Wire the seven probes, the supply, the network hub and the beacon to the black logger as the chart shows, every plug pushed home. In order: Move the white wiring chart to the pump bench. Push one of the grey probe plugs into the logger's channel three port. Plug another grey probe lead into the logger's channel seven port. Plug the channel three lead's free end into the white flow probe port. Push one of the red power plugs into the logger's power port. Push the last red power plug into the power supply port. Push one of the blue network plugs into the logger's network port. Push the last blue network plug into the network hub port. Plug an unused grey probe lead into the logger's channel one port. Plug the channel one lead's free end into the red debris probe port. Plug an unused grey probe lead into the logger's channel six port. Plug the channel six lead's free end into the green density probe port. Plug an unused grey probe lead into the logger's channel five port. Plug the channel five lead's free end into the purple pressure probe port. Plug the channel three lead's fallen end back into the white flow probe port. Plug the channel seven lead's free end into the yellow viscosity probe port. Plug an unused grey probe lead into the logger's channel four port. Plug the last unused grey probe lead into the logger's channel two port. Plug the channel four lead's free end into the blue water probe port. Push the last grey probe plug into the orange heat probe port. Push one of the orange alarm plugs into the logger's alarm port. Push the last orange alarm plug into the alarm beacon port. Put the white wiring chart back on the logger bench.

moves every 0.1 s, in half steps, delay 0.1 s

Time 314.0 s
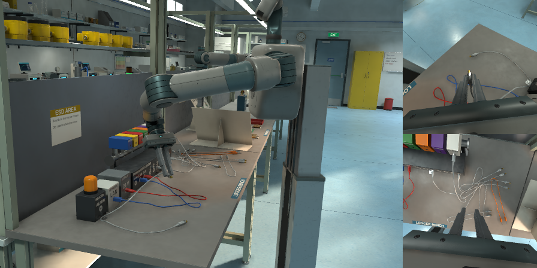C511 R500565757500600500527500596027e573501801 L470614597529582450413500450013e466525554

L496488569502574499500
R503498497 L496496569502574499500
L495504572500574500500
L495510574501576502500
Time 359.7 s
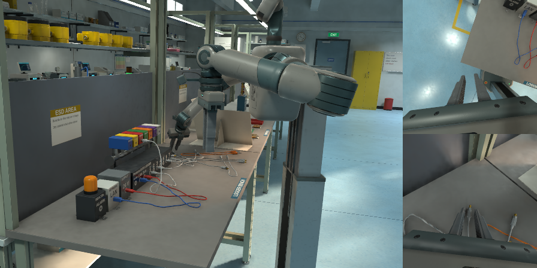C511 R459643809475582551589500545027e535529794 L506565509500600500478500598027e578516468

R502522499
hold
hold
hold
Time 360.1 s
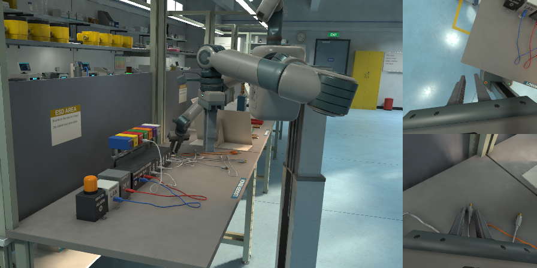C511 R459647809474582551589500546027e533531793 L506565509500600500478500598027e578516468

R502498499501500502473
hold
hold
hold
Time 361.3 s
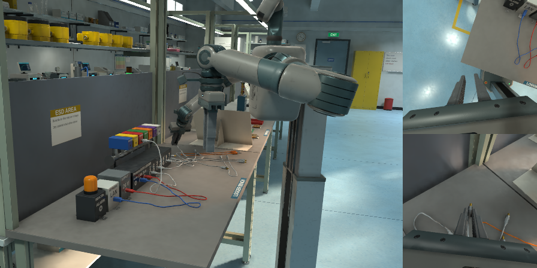C511 R461631805473582551589500546013e540524797 L506565509500600500478500598027e578516468

R502492499
hold
hold
hold
R510488485498496499500
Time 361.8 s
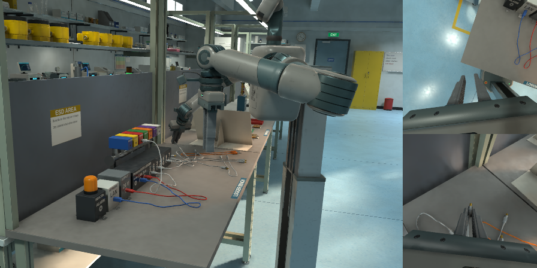C511 R461630805474582551589500546013e541523797 L506565509500600500478500598027e578516468

R520476468495490495500
R532460444490482492500
R543450422485476492500
R548444402485470490500
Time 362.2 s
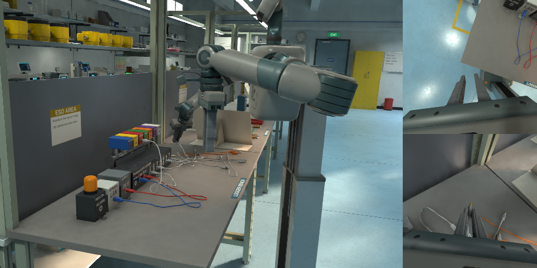C511 R463626800473584547586500550013e544520798 L506565509500600500478500598027e578516468

R548444387485468490500
R544448378487466489500
R540454373487464489500
R532462367489464489500
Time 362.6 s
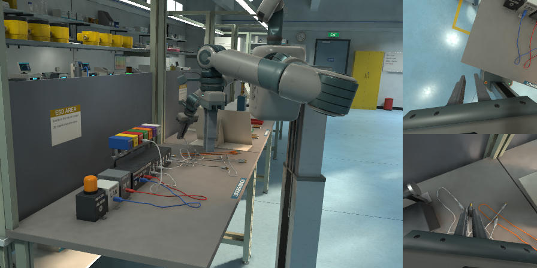C511 R471616781470589534575500566013e553515800 L506565509500600500478500598027e578516468

R527466362491464490500
R517472358494464493500e452514492
R507474359497466497500
R496476362500468500500
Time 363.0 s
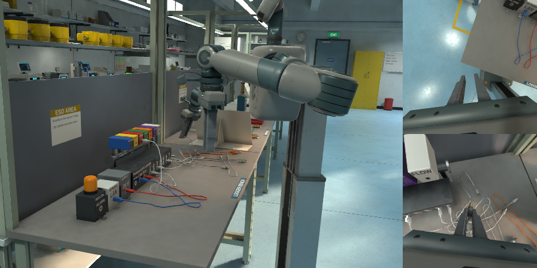C511 R476610757469592522558500581013e550515800 L506565509500600500478500598027e578516468

R486478365501472502500
R470478367502476508500
R458478370505478511500e371546444
R444478372507480517500e363548430
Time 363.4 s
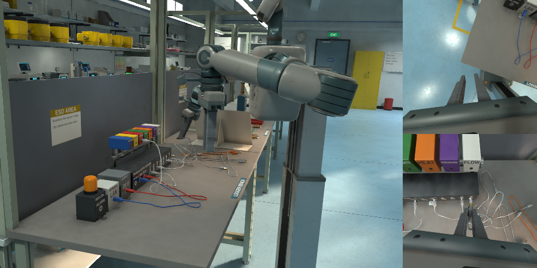C511 R474606732464592517543500590013e533522795 L506565509500600500478500598027e578516468

R435478377507482519500e364544419
R429480383506484521500
R425480394506486521500
R427484422505490517500
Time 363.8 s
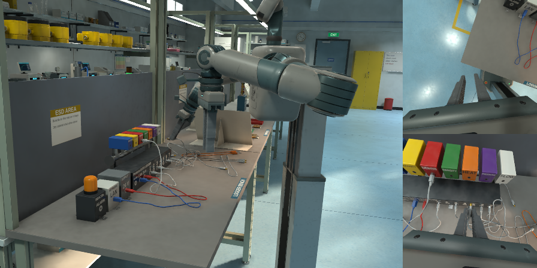C511 R462602710453587516532500595013e509530781 L506565509500600500478500598027e578516468

R430488455503494512500
R440492485e474492480
R451496501
R471496506499498502500
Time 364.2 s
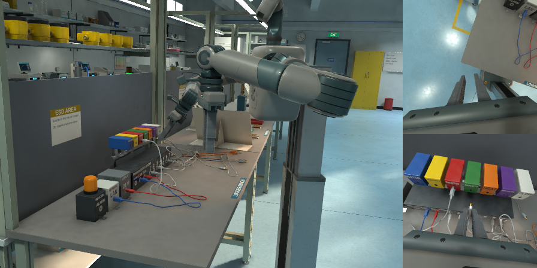C511 R449601699446582516527499596013e497533772 L506565508500600500478500598027e578516468

hold
hold
hold
hold
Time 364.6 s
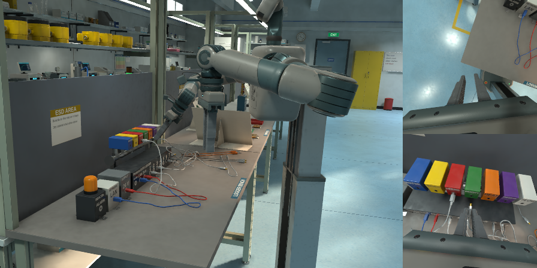C511 R445600700445582515527500596013e497532772 L506565509500600500478500598027e578516468

hold
hold
R502500501
hold
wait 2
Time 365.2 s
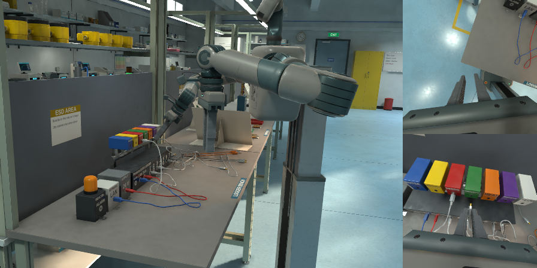C511 R445600700445582515527500596013e497532772 L506565509500600500478500598027e578516468

hold
R489500505
R475500507
R465500509
R465498509
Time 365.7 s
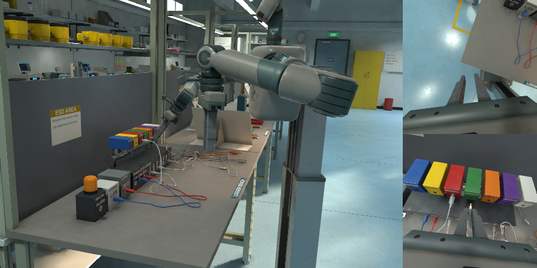C511 R442601700445582515527500596013e497532772 L506565509500600500478500598027e578516468

R471498508
R477498508
R481498507
R479498508
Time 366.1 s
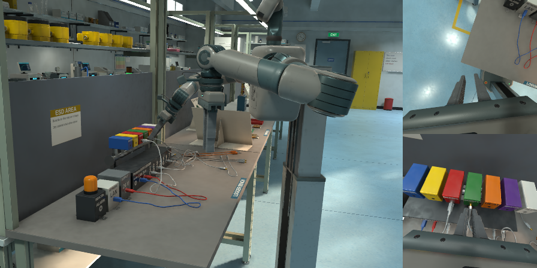C511 R437601701445582515526500596013e497531772 L506565509500600500478500598027e578516468

R475498509
R474498509
R476498511
hold
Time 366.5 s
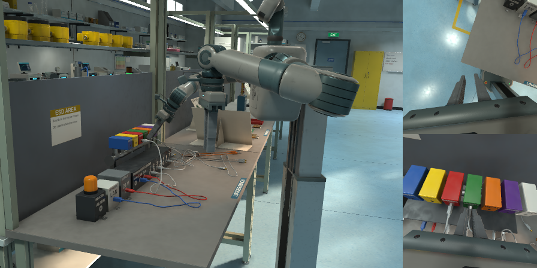C511 R435601702446583515526500596013e497531772 L506565508500600500478500598027e578516468

hold
hold
R489500507e497498497
R495500505502502506514e498498499
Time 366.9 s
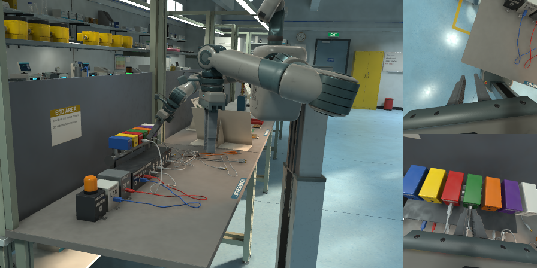C511 R435601702447583515526500596013e497530772 L506565508500600500478500598027e578515468

hold
hold
R504498501
hold
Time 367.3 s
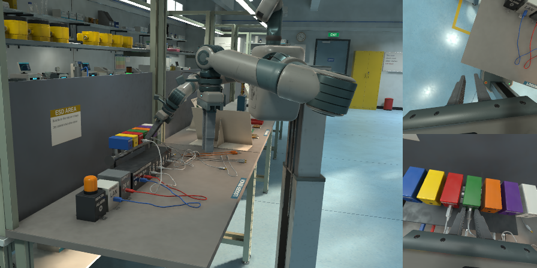C511 R434601702445582515527500596027e496530772 L505565509500600500478500598027e578515468

R506496500
hold
hold
hold
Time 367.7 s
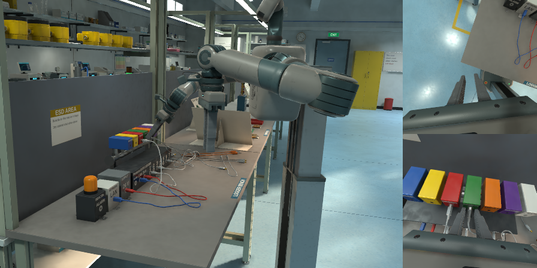C511 R435601702445582516527500596027e496530772 L506565509500600500478500598027e578516468

hold
R514482498
R526466495
R541452491
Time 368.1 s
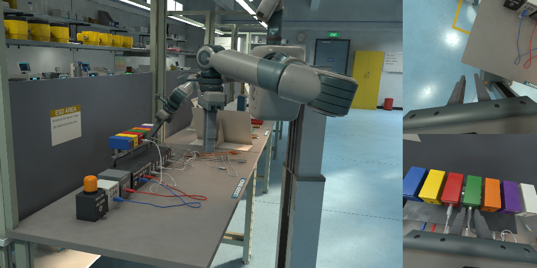C511 R436599702445582516527500596027e496530772 L506565509500600500478500598027e578516468

R556452491
R570466506500506500500
R579486532500516500500e519496518
R574510575500530500500
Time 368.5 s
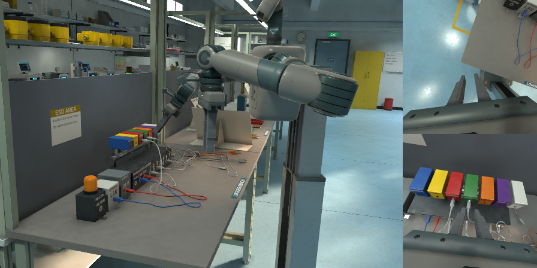C511 R446592701445582516529500596027e497528773 L506565508500600500478500598027e578516468

R565526611500540500500
R561536633499546498500
R559536639499548498500e586496555
R559536639500548500500e585486552
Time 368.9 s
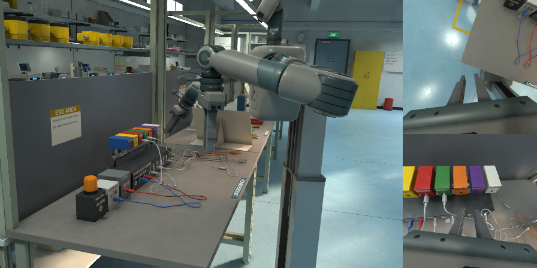C511 R457597721451582529551500586027e508529781 L506565509500600500478500598027e578516468

R558538638500548500500
R558538638502550499500
R558536638502550499500
R560536635500548500500
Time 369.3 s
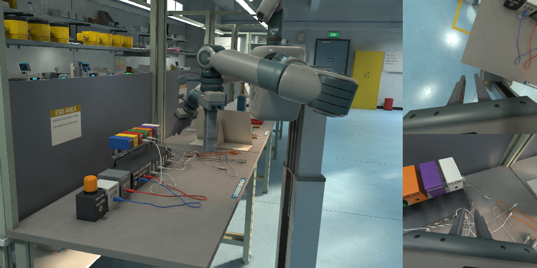C511 R468604745462582543575500566027e524526791 L506565509500600500478500598027e578516468

R560536635500548500500
R562536635500548500500
R562536635500548500500
R561536633500548500500
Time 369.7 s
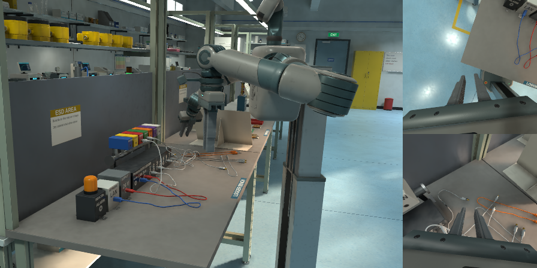C511 R478611770477582552591500541027e539522797 L506565509500600500478500598027e578516468

R561536633500548500500
R560536631500548500500
R560536629500546500500
R554536616500542500500
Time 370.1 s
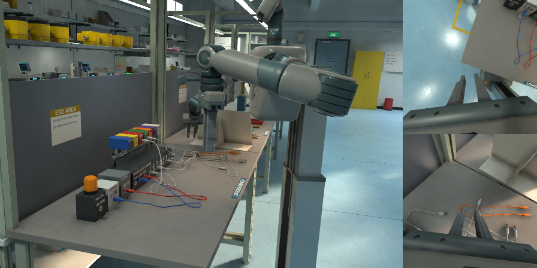C511 R489618794493582557599500512027e550518800 L506565509500600500478500598027e578516468

R546536599500536500500
R532538564500524500500
R517538533
R506526509500504500500
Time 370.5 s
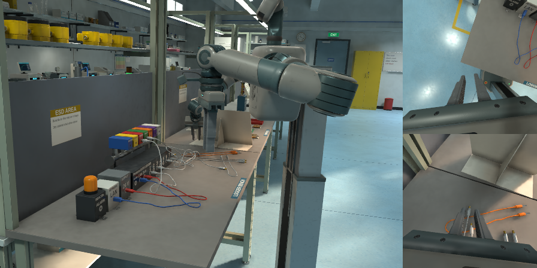C511 R496625810505582557600500491027e553516800 L506565509500600500478500598027e578516468

R502512501
hold
hold
hold
hold
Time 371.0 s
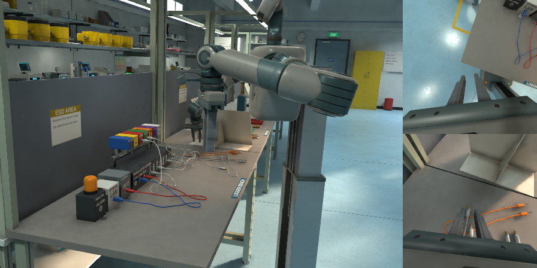C511 R497627811506582557600500490027e552518800 L506565509500600500478500598027e578516468

hold
R499496498
hold
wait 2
R502516506500500500503
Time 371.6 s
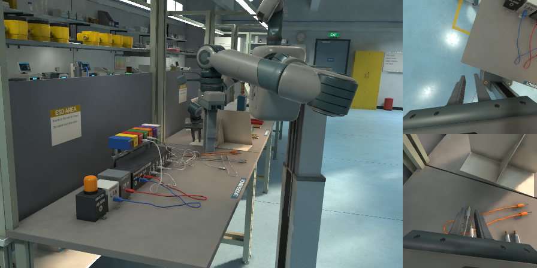C511 R496627811506582557600500490027e552518800 L506565509500600500478500598027e578516468

R501536512500500500495
R501560518e469524492
R499572521
R498568517
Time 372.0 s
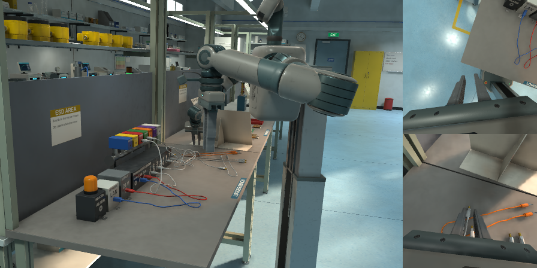C511 R496635813506582557599499490022e550520799 L506565509500600500478500598027e578516468

R501556512
R504544505
R502536501
R502524499
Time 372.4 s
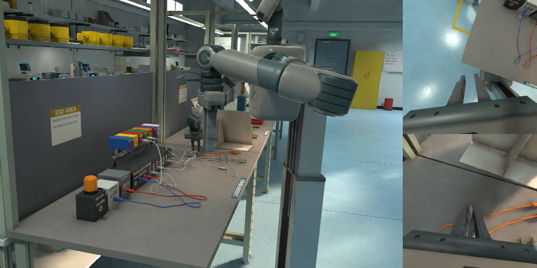C511 R496645815506582557600500490022e545525798 L506565509500600500478500598027e578516468

hold
hold
hold
R502498499500500500478
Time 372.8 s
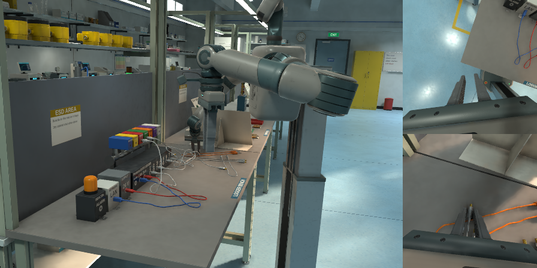C511 R496647815506582557600500490022e544527797 L506565509500600500478500598027e578516468

hold
hold
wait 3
R500478494
R499456488
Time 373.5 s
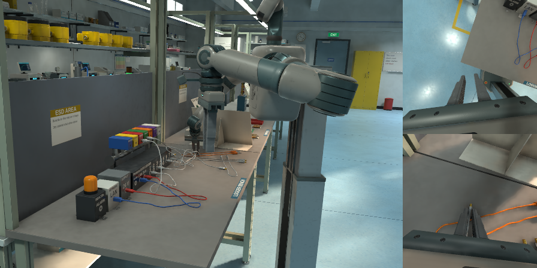C511 R496647815506582557600499490013e544527797 L506565509500600500478500598027e578516468

R500430477498496501500
R505416464494490502500
R515408440485476500500
R523410417477462500500
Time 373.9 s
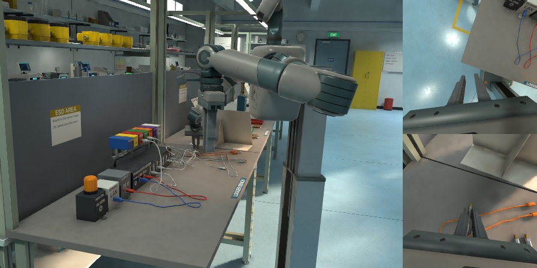C511 R496637812504583556600500493013e548521799 L506565509500600500478500598027e578516468

R529418393470450496500
R530430374465440495500
R522452359469436492500
R511472352473436491500
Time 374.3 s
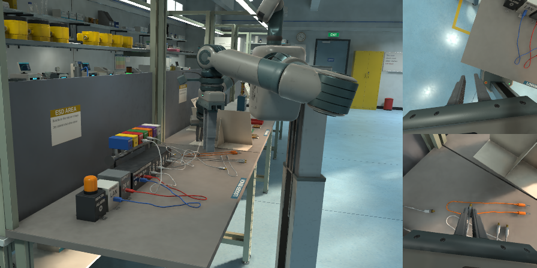C511 R500622794492591541598499521013e563509801 L506565509500600500478500598027e578516468

R502494346478436489500
R494508342483436490500
R490516341487436491500
R486520342490438492500
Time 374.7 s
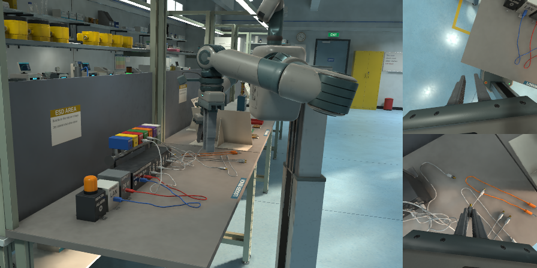C511 R501619767484596523582500558013e563509801 L506565509500600500478500598027e578515468

R475522349498442499500e400576482
R460526360505444509500e385588467
R438532370513450525500e373598454
R422538380518456536500e378612440
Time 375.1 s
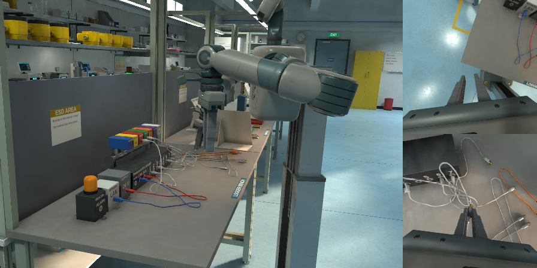C511 R496623739479597514555500584013e546522798 L506565509500600500478500598027e578516468

R411540396518464543500
R409540417515470541500
R414542451508480531500
R422542480503488520500
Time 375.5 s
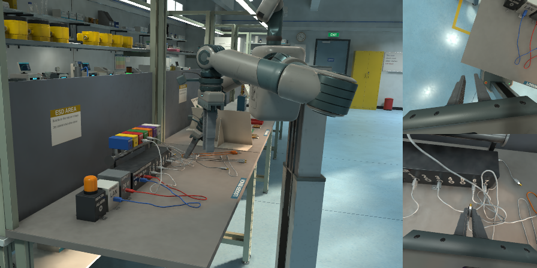C511 R481631720454587516532500595013e526542787 L506565509500600500478500598027e578516468

R432536502501494510500
R449530510e482504488
R470518510
R487508506
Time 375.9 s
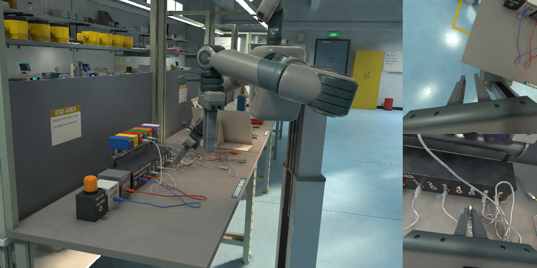C511 R468638718445582515527500596013e522547783 L506565509500600500478500598027e578516468

hold
hold
hold
R486498504
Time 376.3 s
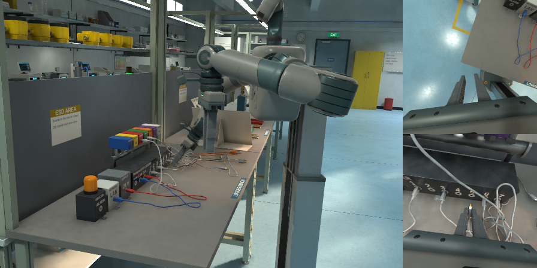C511 R466639718445582515527501596013e521547783 L506565509500600500478500598027e578516468

R473498507
R463498508
R465500509
R471500508
